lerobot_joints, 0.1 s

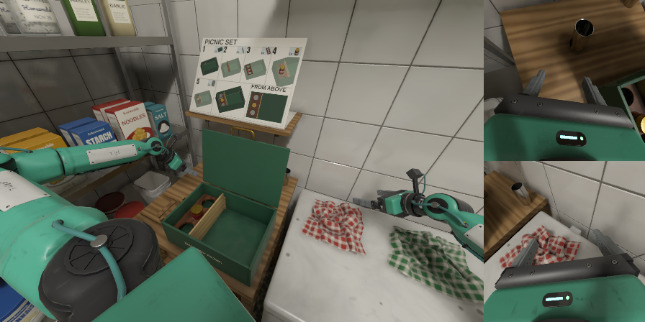R joints 78 17 -87 67 -76 33 -30, 777 76 124, 34 75 -57, 91 -42 0, 110. L joints 83 114 -99 102 -69 38 -34, 407 698 110, 63 -10 -77, -16 -99 0, 75. Torso joints 649. Base. Head 46 34. Camera 116 66 608, 57 59 -57, 72 -70 0
{"right_j1.pos": 78.4, "right_j2.pos": 17.3, "right_j3.pos": -87.4, "right_j4.pos": 66.8, "right_j5.pos": -76.0, "right_j6.pos": 33.0, "right_j7.pos": -29.5, "right_grip.pos": 100, "left_j1.pos": 82.8, "left_j2.pos": 113.6, "left_j3.pos": -98.9, "left_j4.pos": 101.9, "left_j5.pos": -68.6, "left_j6.pos": 38.3, "left_j7.pos": -33.6, "left_grip.pos": 68, "t1.pos": 648.7, "forward.pos": 0.0, "left.pos": 0.0, "turn_left.pos": 0.0, "pan.pos": 45.8, "tilt.pos": 34.4}

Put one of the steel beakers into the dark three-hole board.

{"right_j1.pos": 78.4, "right_j2.pos": 17.3, "right_j3.pos": -87.4, "right_j4.pos": 66.9, "right_j5.pos": -76.0, "right_j6.pos": 32.9, "right_j7.pos": -29.5, "right_grip.pos": 100, "left_j1.pos": 83.5, "left_j2.pos": 108.9, "left_j3.pos": -99.9, "left_j4.pos": 96.9, "left_j5.pos": -65.8, "left_j6.pos": 38.9, "left_j7.pos": -37.2, "left_grip.pos": 68, "t1.pos": 648.7, "forward.pos": 0.1, "left.pos": 0.2, "turn_left.pos": 0.0, "pan.pos": 45.8, "tilt.pos": 34.4}
